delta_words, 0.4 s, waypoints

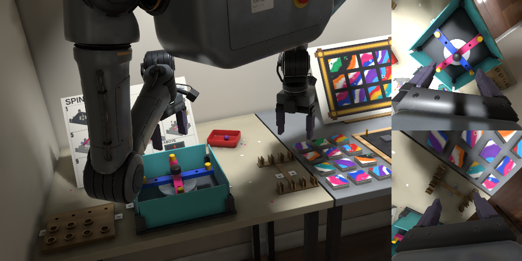R 238 511 1014, 0 100 0, 83 0 -55, 76. L -120 456 945, 0 100 0, -62 0 -78, 94. Base. Camera 645, -5 42 90, 99 11 0

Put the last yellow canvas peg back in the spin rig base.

done
